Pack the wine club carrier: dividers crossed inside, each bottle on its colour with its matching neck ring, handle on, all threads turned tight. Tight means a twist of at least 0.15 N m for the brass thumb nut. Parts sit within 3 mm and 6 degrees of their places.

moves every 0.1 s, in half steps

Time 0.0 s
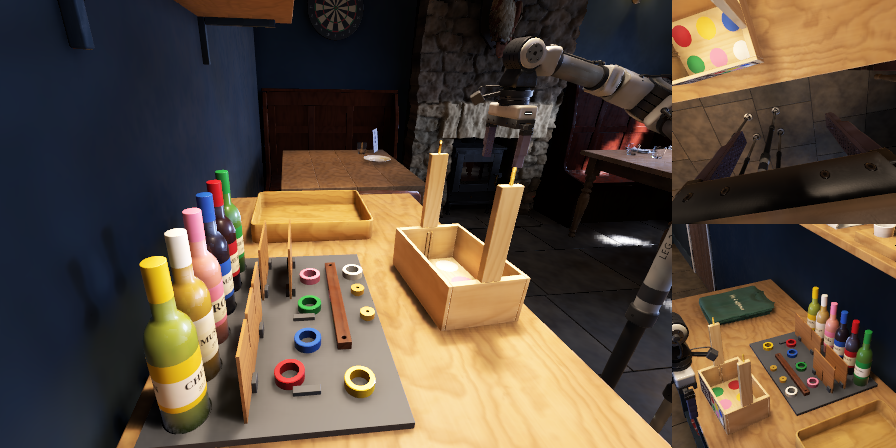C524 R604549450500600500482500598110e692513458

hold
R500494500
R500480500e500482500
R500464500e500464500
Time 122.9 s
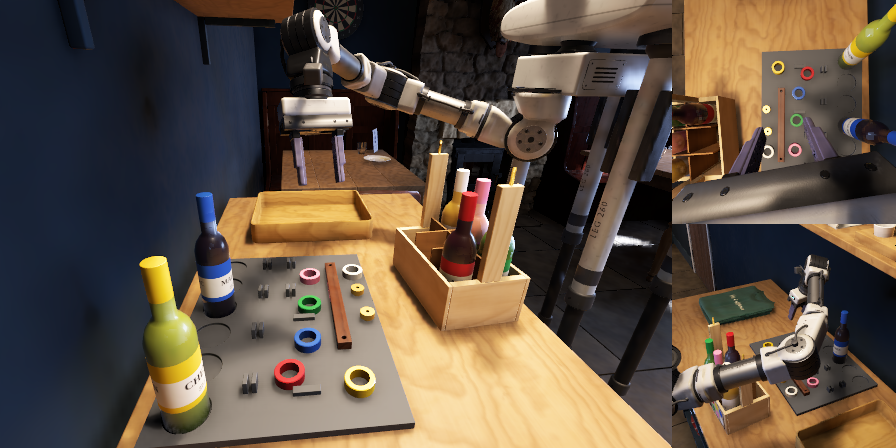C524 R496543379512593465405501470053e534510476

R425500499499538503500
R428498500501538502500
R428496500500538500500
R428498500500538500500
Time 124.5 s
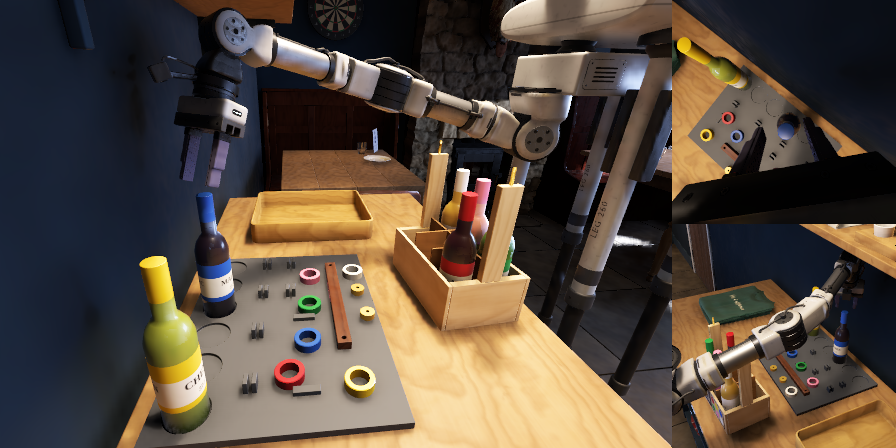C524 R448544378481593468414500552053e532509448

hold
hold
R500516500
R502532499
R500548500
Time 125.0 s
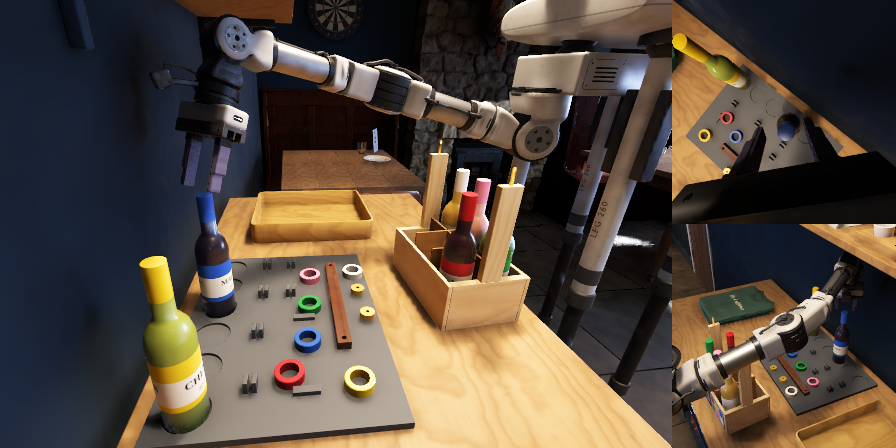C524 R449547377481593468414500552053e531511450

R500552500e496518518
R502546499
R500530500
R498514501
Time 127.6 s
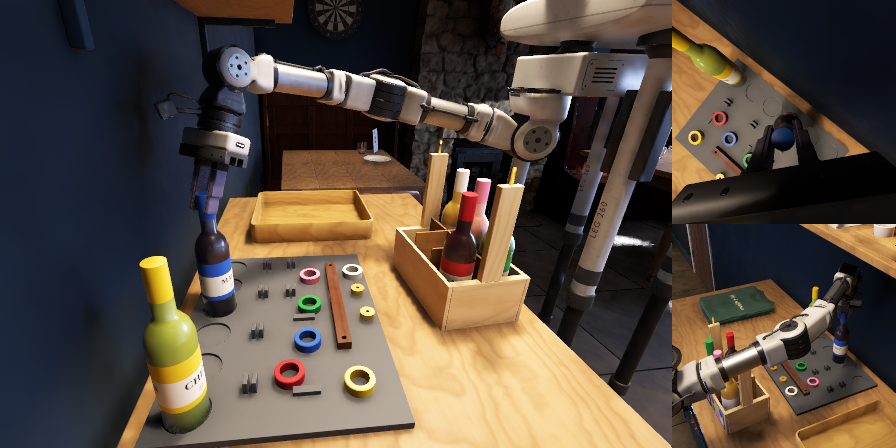C524 R449555377481593468414500552025e530514452

R511464507501488502500
R519460510499480503500
R528460513498472501500
R534462518500466500500e506484528
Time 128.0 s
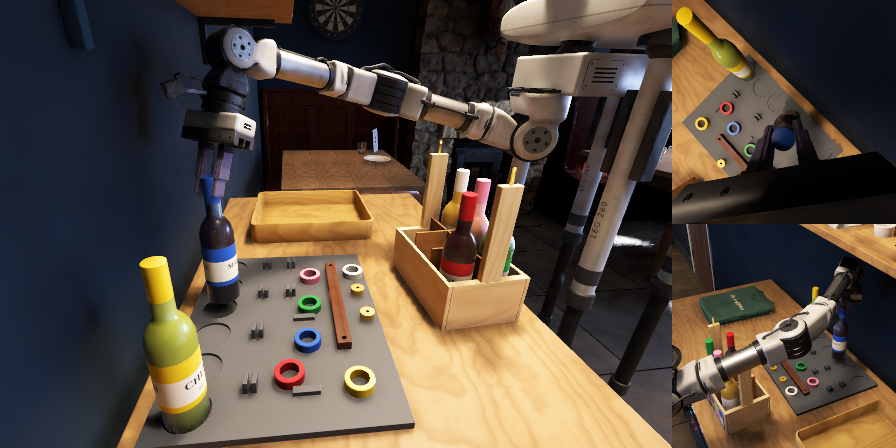C524 R452548379485593466408500539025e531511455

R540464518500464500500e506482530
R543468521500464500500
R549474523500464500500
R552482526500464500500
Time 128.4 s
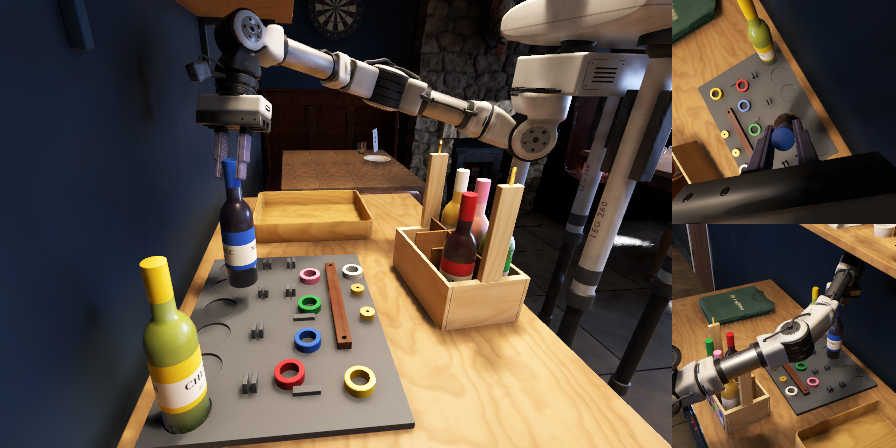C524 R461543383495593463401500514025e532509462

R557488529500462500500
R559494530500462500500e507504550
R561498529500464500500e510502552
R561504529500464500500e511504549
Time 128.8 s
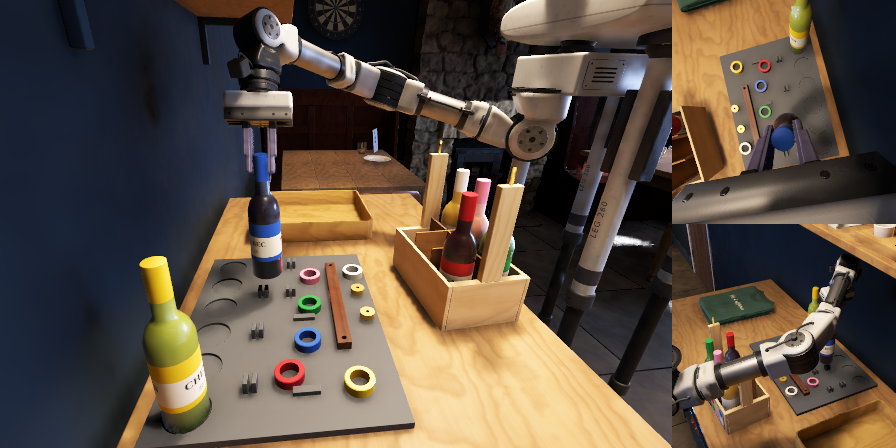C524 R473542389504593463401499487025e534510473

R559506528499462498500e511506543
R557506529499462498500
R557502529500464500500
R557502529500464500500
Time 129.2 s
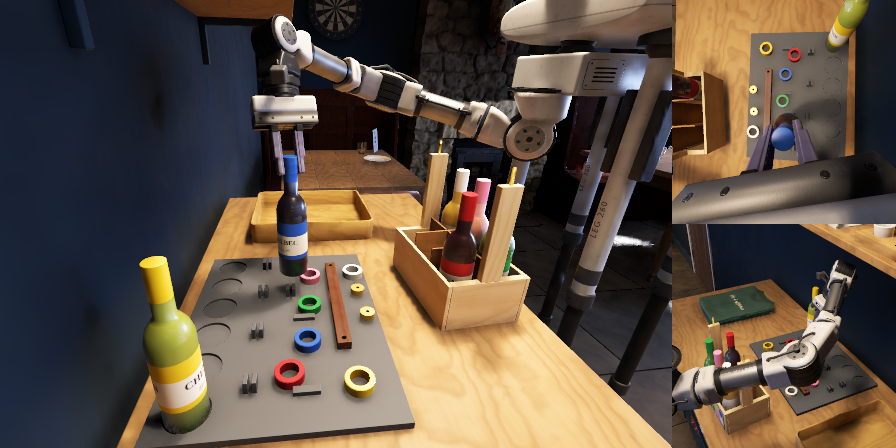C524 R485544395514593465408500461025e535512481

R557498529500464500500
R556494527500464500500e510504528
R556490527500462500500e511500526
R557484529500462500500e511498524
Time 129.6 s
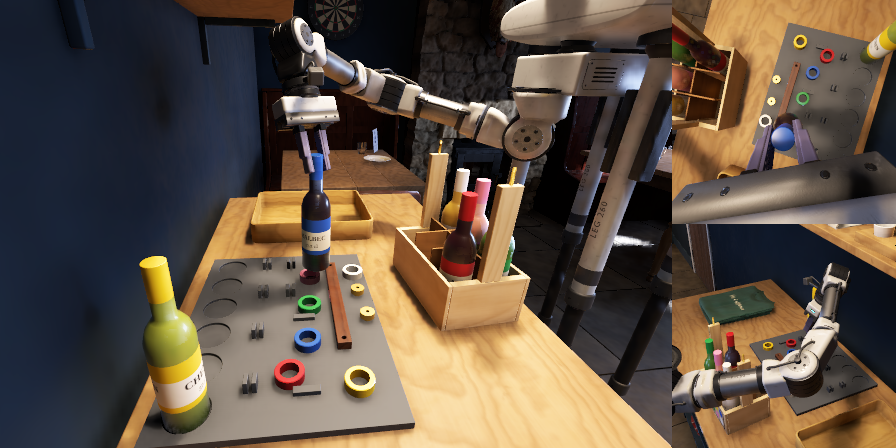C524 R497544401523593471421500438025e537514487

R557482529499464498500e510500522
R556478527500464500500e509498518
R554474527500464500500e510494518
R552472526500464500500e514478516
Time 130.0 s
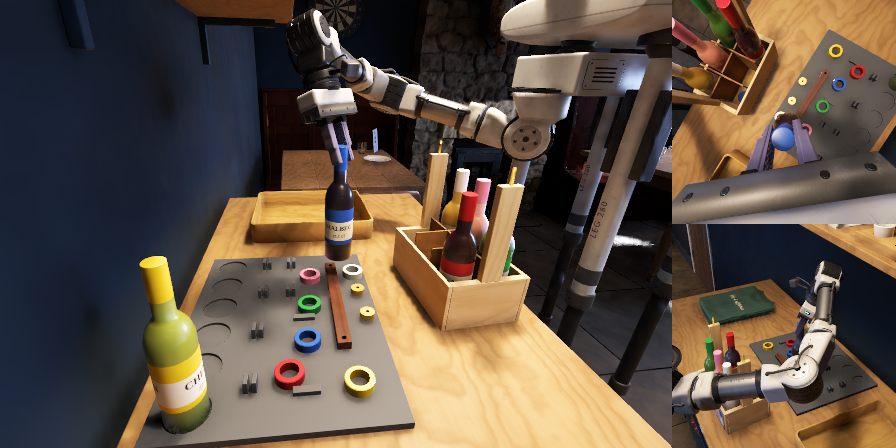C524 R509540407530593478441500420025e539513492

R550470527500464500500e519466517
R549468525500464500500e515472512
R549468523500462500500e509484507
R548468521500462500500e506490506
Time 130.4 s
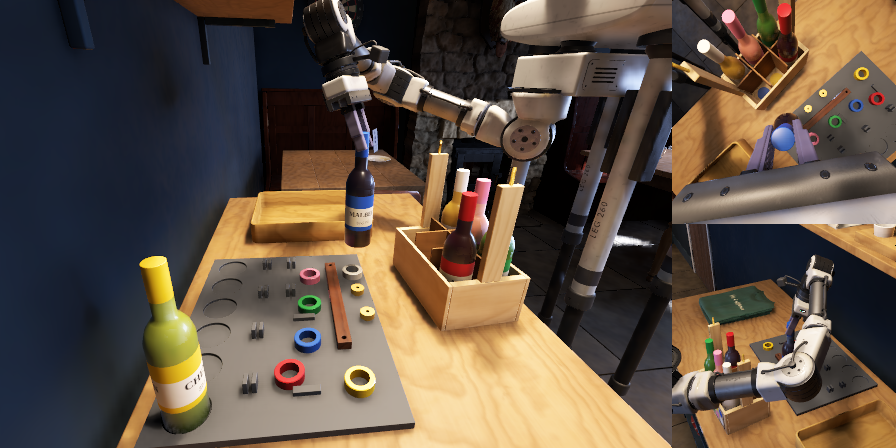C524 R519534412535593486464500407025e542509495

R548468521500464500500e513474508
R550468521500464500500e517464507
R551468518500464500500e515470505
R552470515500464500500e510482503
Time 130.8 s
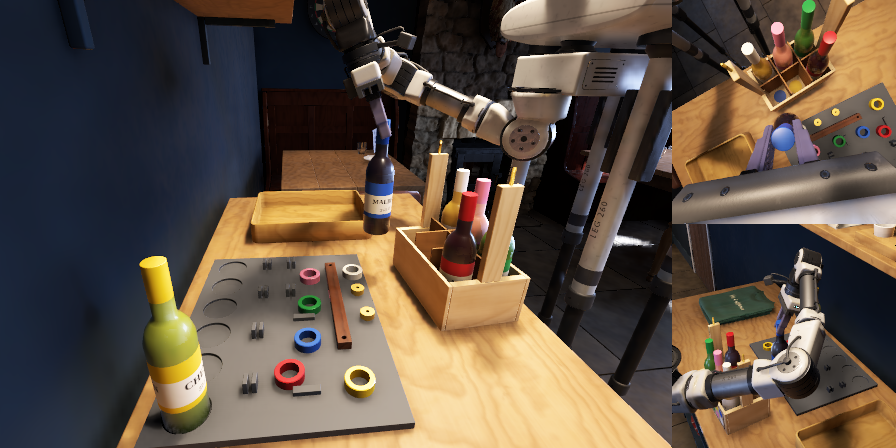C524 R530529416537593496490500400025e545503496

R551472514500464500500e504490501
R553474511500464500500e501492497
R555476506500462500500e505484496
R558478503500462500500e512472498
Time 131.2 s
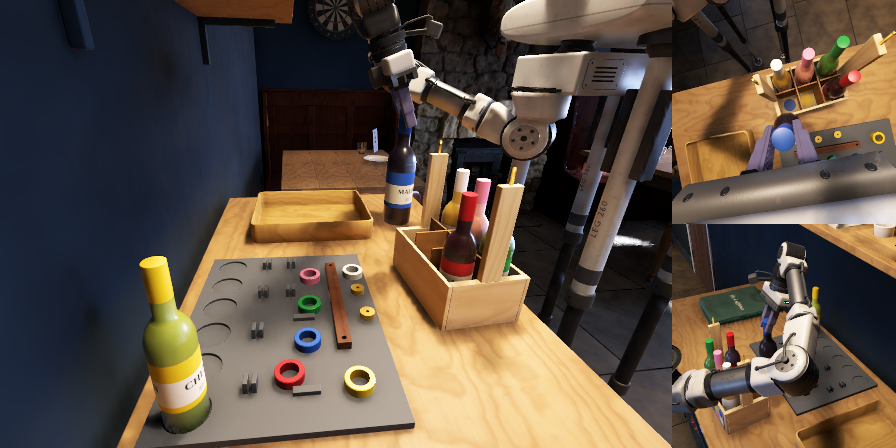C524 R541524419537593506517500401025e546501496

R556480503500464500500e513468495
R551482501500468500500e511472494
R545486501500472500500e508478493
R532490499500480500500e504484494
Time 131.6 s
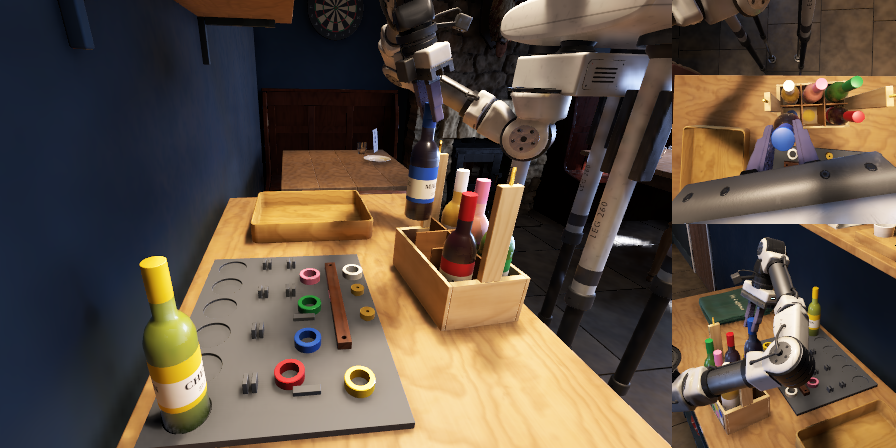C524 R552521419534593515540500408025e548496495

R519492500500488500500e502490495
R508494499e501494497
Re501496497
hold
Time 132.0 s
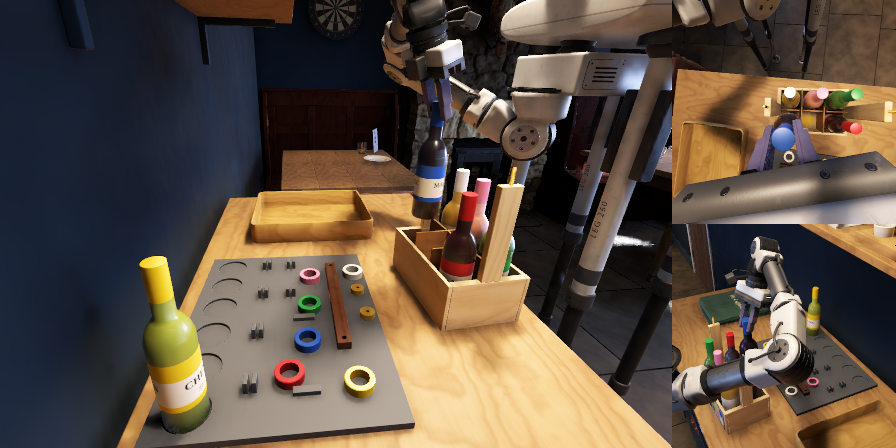C524 R555521419533593516545500411025e549494495

hold
hold
R503514501
R505532502
R503552503e494526513
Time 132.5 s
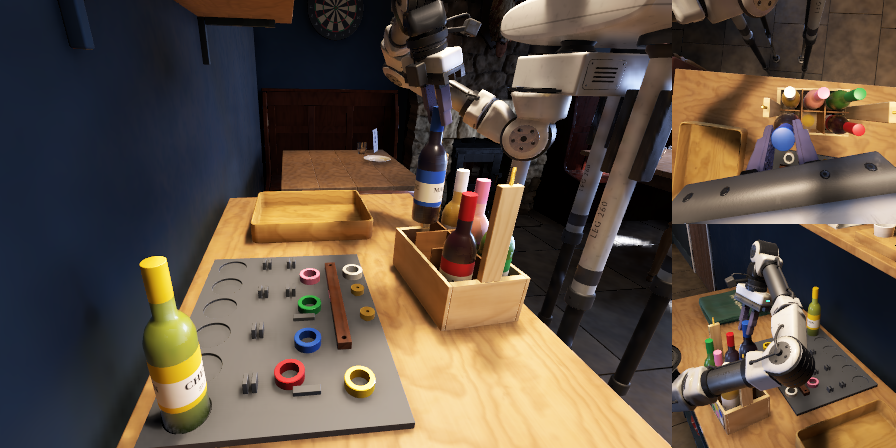C524 R555524419533593516545500411025e548497496

R500564500e494528513
R500572500e491532512
R500572500e489536510
R500570500500500500500e491534510
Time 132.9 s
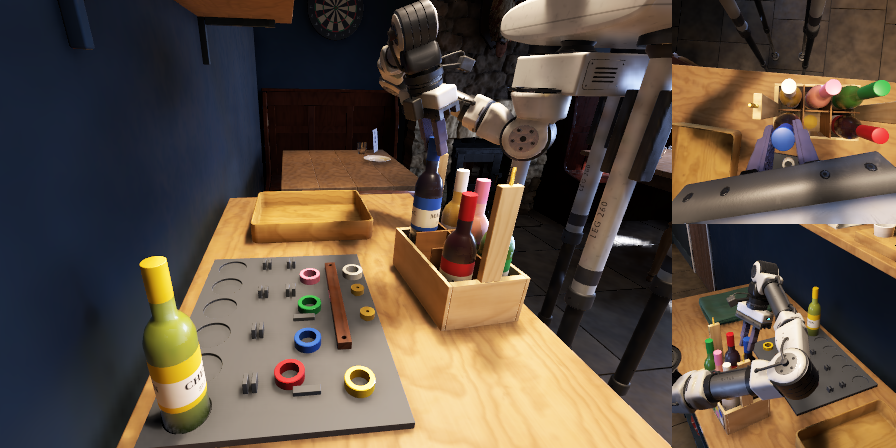C524 R555540419533593516545500411025e546504498

R500566500e492534507
R500550500e493526505
R500530500e495518504
R500512500e498506501
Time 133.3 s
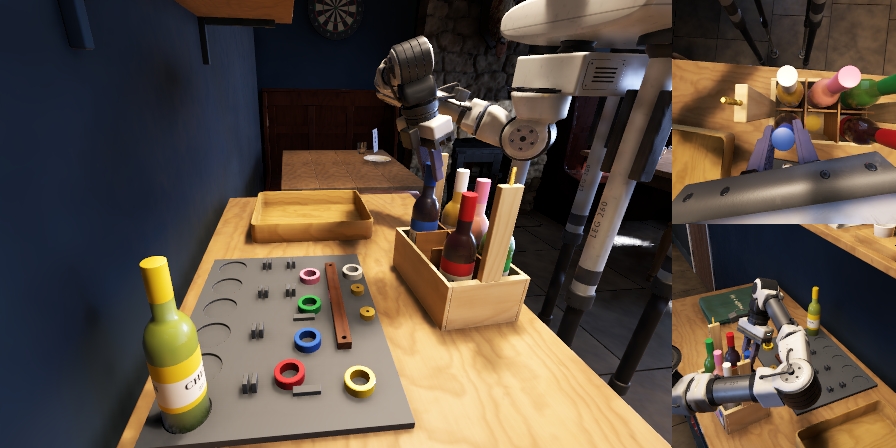C524 R555551419533593516545500411025e545509499

hold
hold
hold
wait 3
R500502500
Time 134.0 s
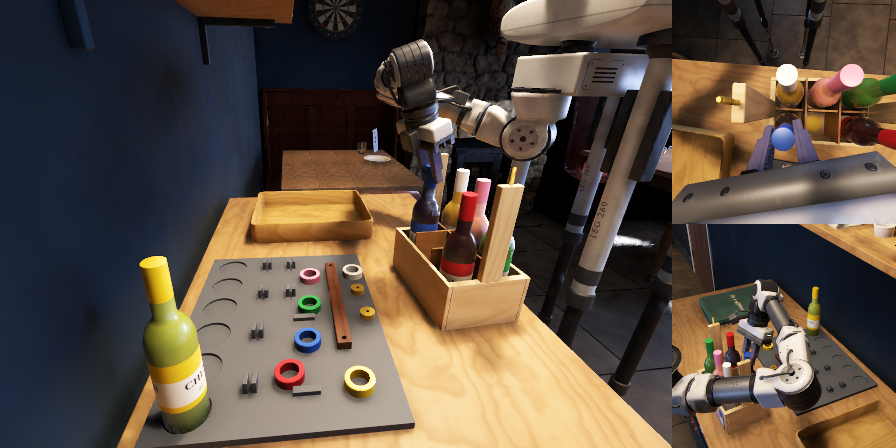C524 R555552419533593516545500411025e545510499

R497510499
R497512499
R498508501
R500504500
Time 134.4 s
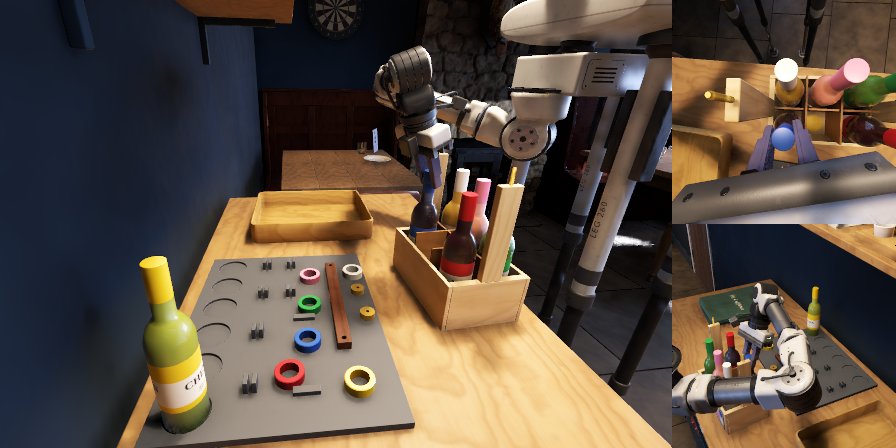C524 R555555419533593516545500411025e544511499

R502504499500500500521
hold
hold
hold
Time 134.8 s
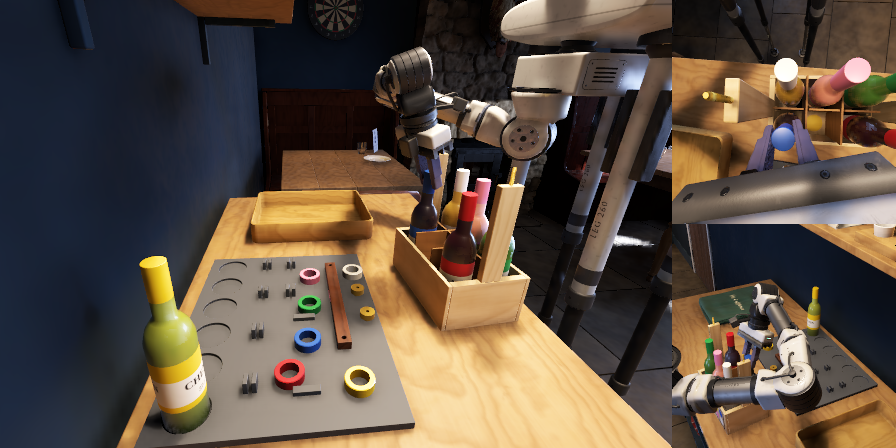C524 R555555419533593516545500411030e544512499

hold
hold
hold
hold
R500482500e504486501
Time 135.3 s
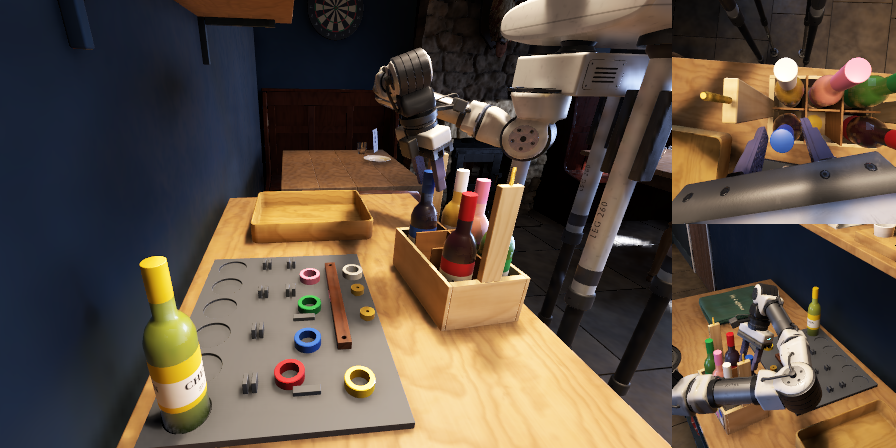C524 R555555419533593516545500411046e544512499

R500464500500500500506e506478498
R500454500e506476498
R500456500e506478498
R498468501500504500500
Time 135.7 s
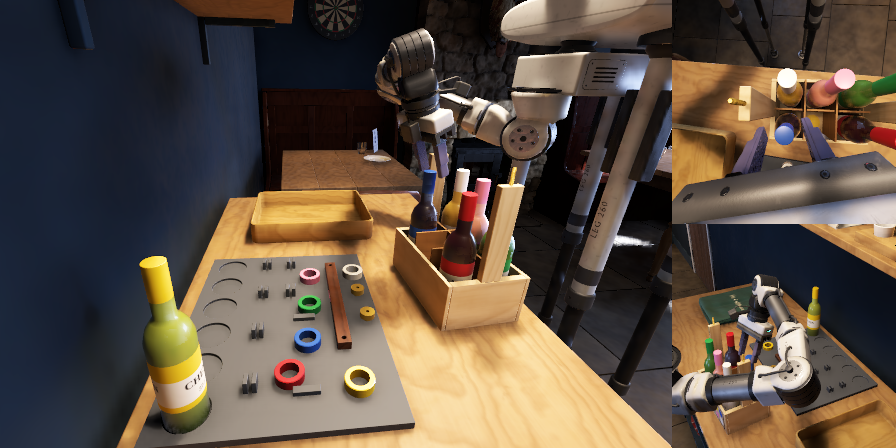C524 R555547419533593516545500411052e545507499

R500482500499508503500
R498492501499516504500
R494494500499524504500
R487494505498530507500e523484524
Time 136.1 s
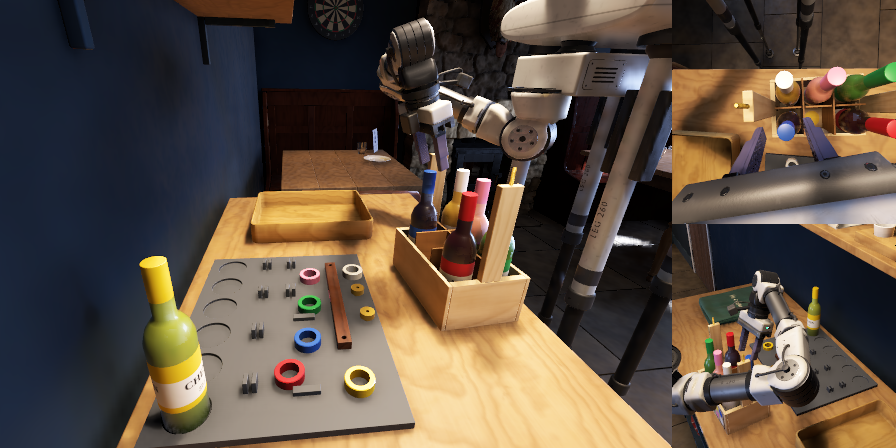C524 R555544419532594512535500406052e547505501

R480490509497534510500e530480530
R469486515500536511500e530482530
R462484518500536511500e529484528
R459486521500534511500e531484527
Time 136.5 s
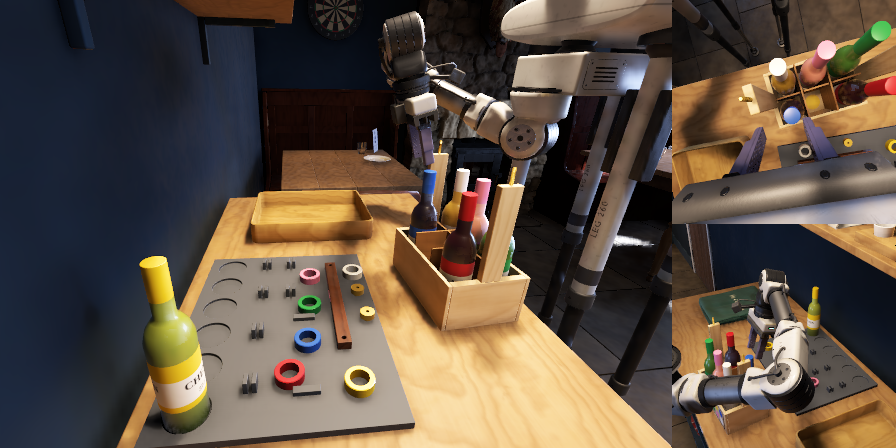C524 R549542422527596503510501400052e553501507

R461486522501534510500e532480525
R464486523501536510500
R464486523501536510500
R462486524503536509500
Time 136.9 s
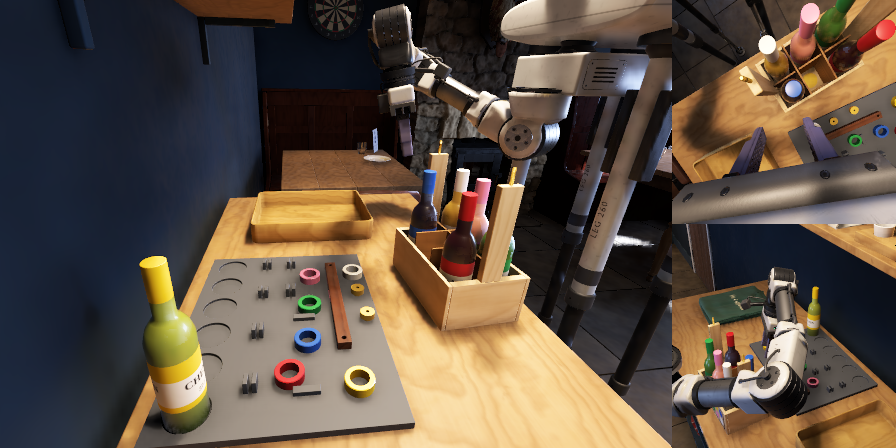C524 R541539427520598498484501401052e560498512

R463486526503536509500
R463486528503536509500e522490514
R466484529506536511500e513502512
R466484529505536509500
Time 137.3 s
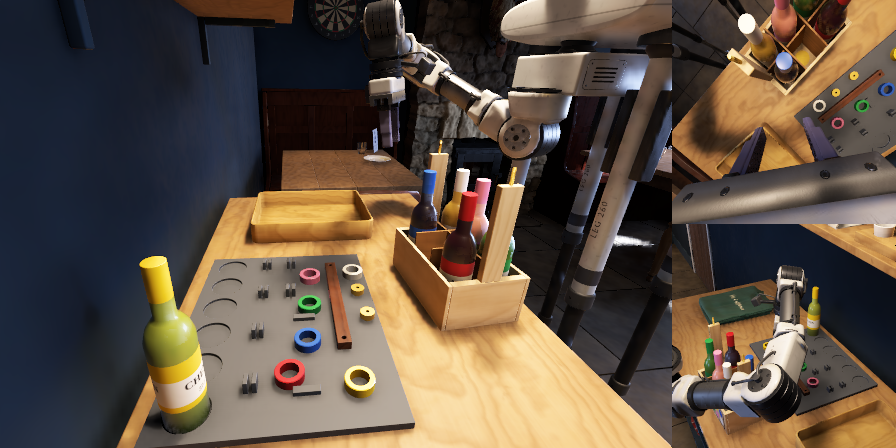C524 R533536432513599496459502409052e564496515

R464486530507536508500
R465486534507536508500
R467484533507536508500
R468484535507536508500e514488504
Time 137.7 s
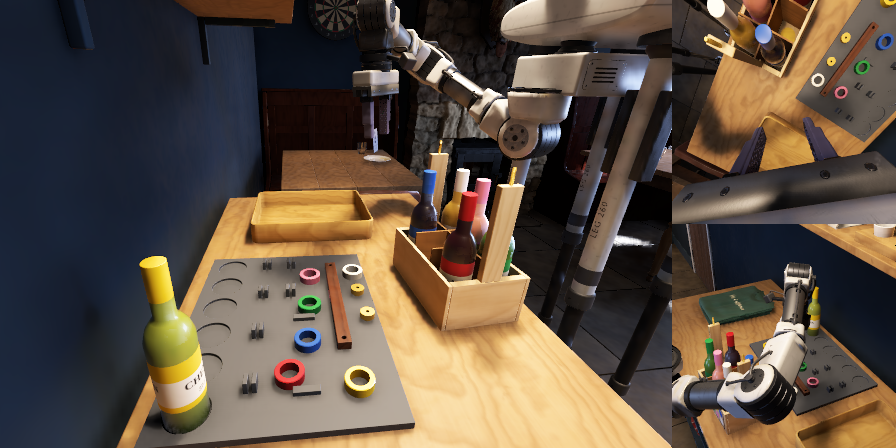C524 R526533439507600498436503423052e568494516

R467484533509534507500e503498501
R470484530508532506500e502496499
R475486526505528502500
R483490519503520501500
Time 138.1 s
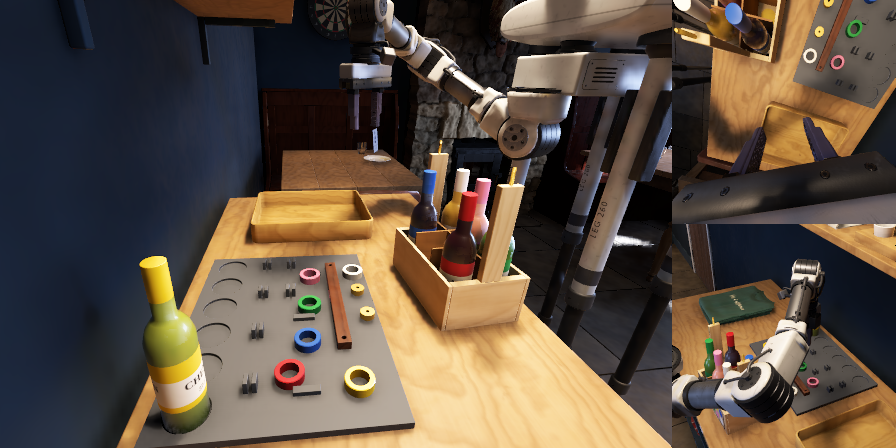C524 R519529445503600502420504440052e569492516

R489494512503512501500
R493496505
R498498501
hold
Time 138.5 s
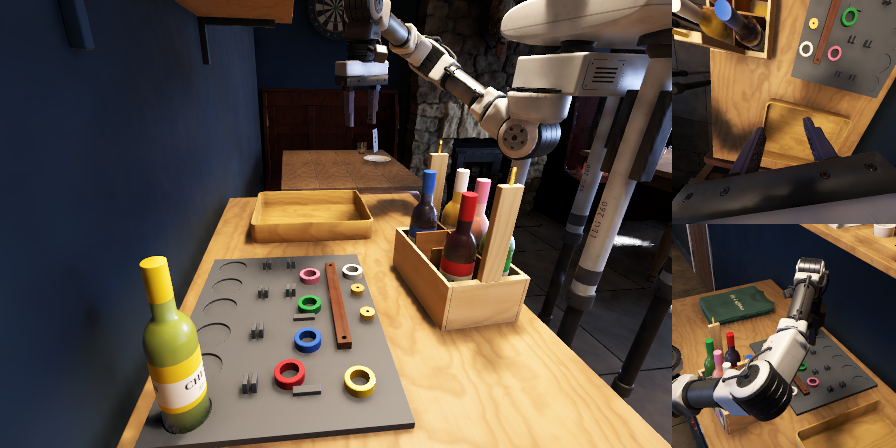C524 R518528447503600503417504445052e569491516

hold
hold
B500502500
B500505500
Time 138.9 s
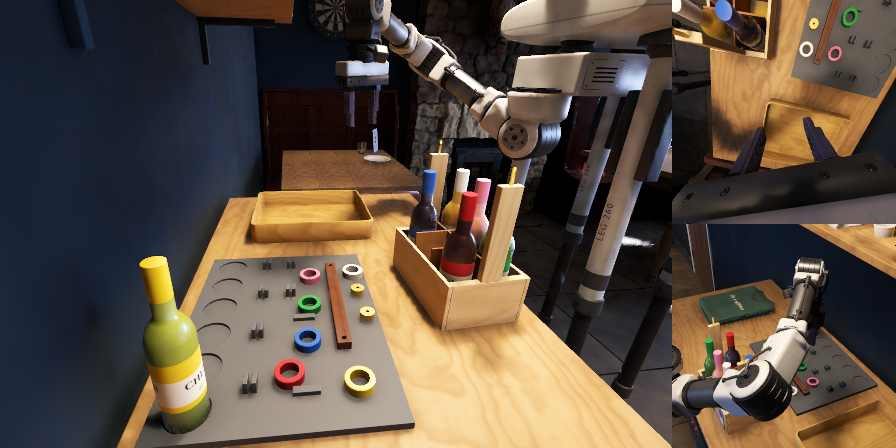C524 R518528447503600503417504445052e569491515

B500508500
B501510500
B501513500
B501516500
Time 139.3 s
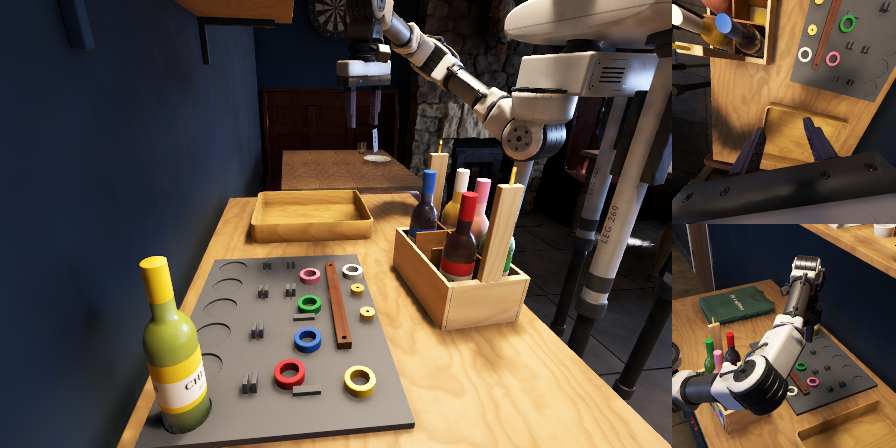C524 R519528442503600503417504445052e570491511

B501520500
B501523500
B501525500
B501527500
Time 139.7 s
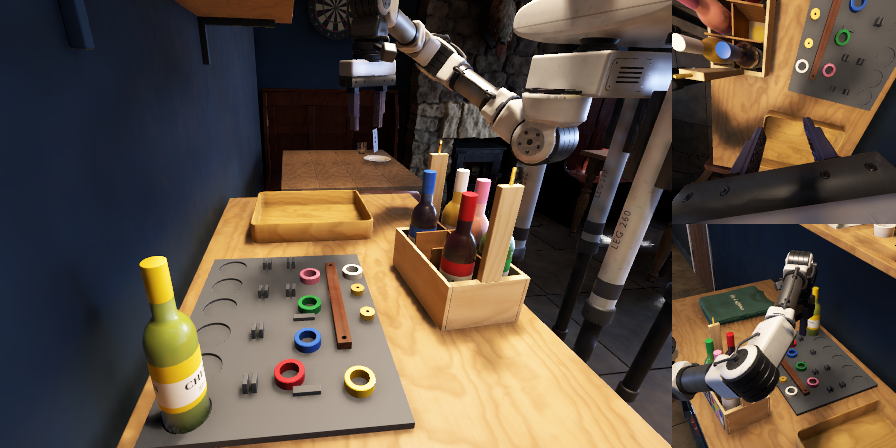C524 R520528433503600503417504445052e571491502

B502530500
B502533499
B502535499
B502537500
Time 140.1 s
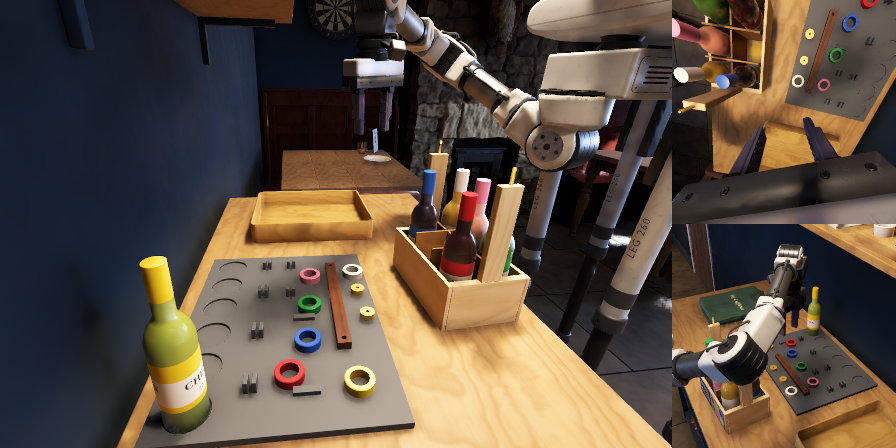C524 R522528418503600503417504445052e573491489

B502538500
B502540500
B502542500
B502543500
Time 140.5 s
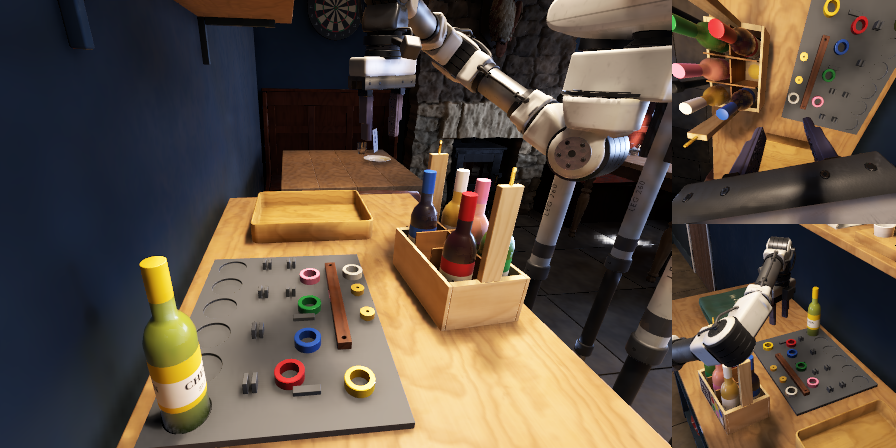C524 R524528401503600503417504445052e575491472

B502544499
B502545499
B502546500
B502547500
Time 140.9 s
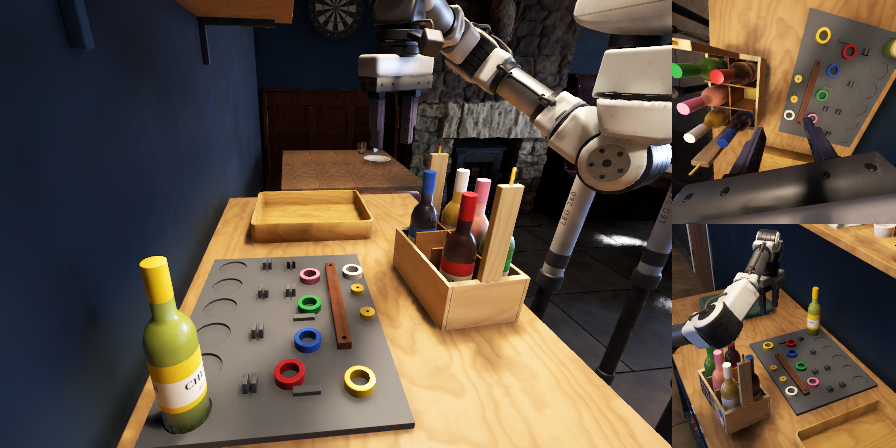C524 R526528383503600503417504445052e577491454

B503547500
B503547500
B502547500
B502547499
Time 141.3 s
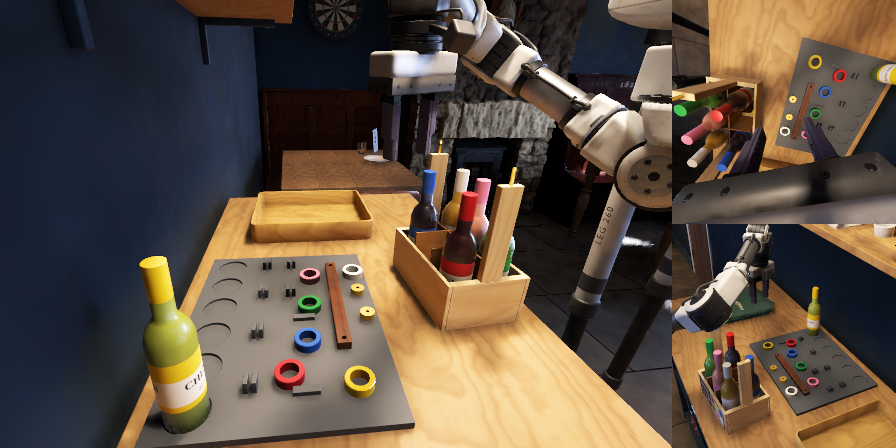C524 R529528363503600503417504445052e580491434

B502547499
B503546500
B502545500
B502544500
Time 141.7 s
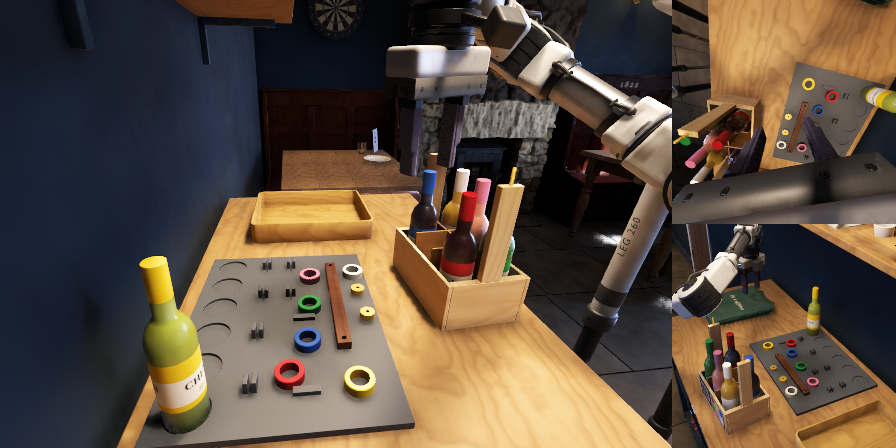C524 R531528344503600503417504445052e582491415

B502543500
B502541500
B502539499
B502537499
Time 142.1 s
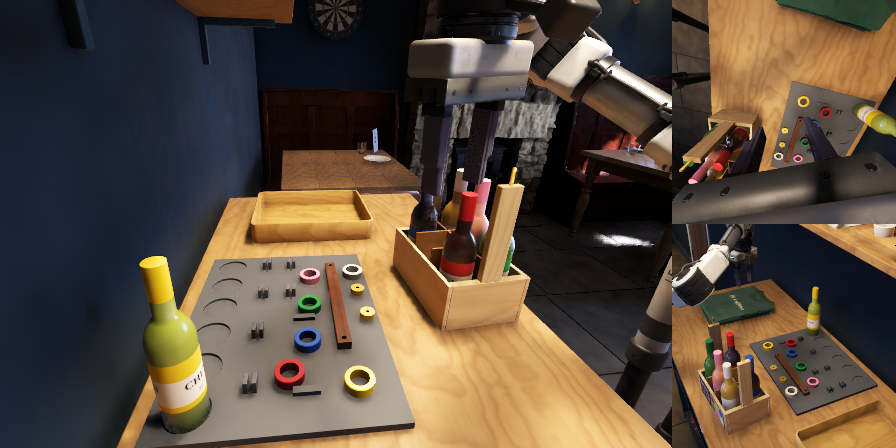C524 R533528327503600503416504445052e585491398

B502535500
B502534500
B502532500
B501529500
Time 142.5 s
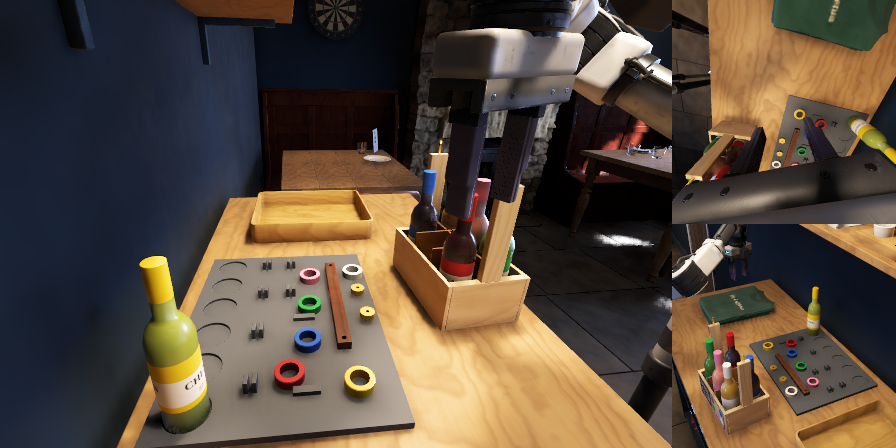C524 R535528313503600503416504445052e586491384

B501526500
B501523500
B501521500
B501518500
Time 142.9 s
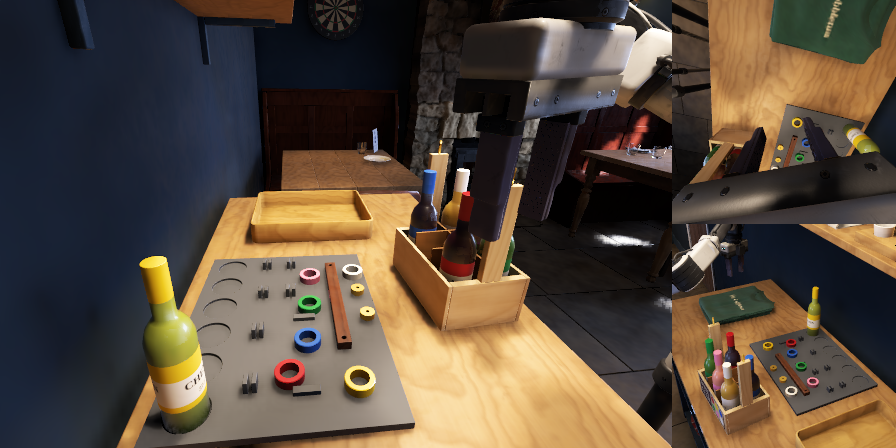C524 R536528304503600503416504445052e588491374

B501515500
B501512500
B500509500
B500505500
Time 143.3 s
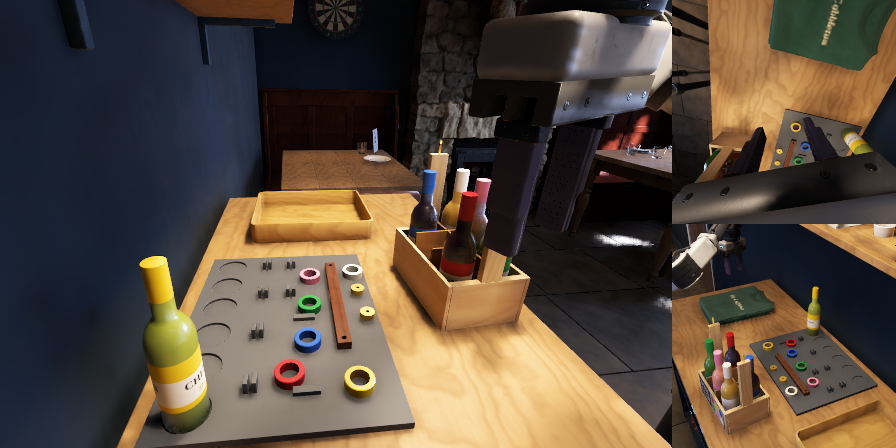C524 R537528299503600503416504445052e588491368

B500502500
hold
hold
hold
R490506495500506500500
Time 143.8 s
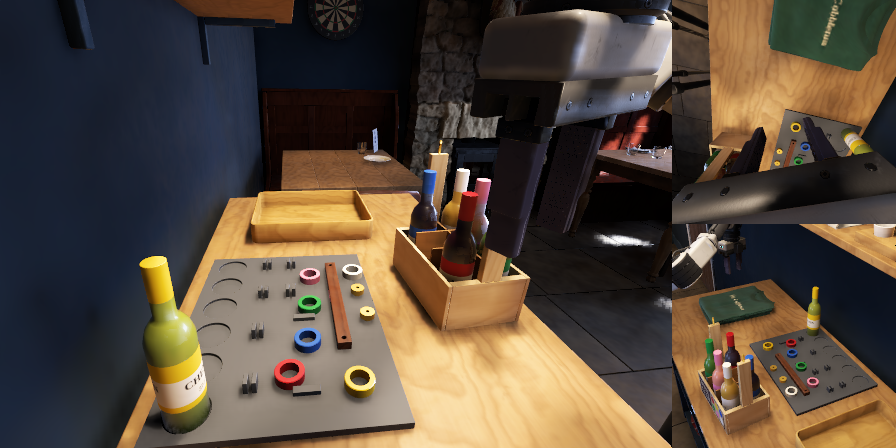C524 R537528299503600503416504445052e589491368

R477514489500514500500
R462524482497522499500
R451530475496528499500e461520480
R444534473493534498500e450538479
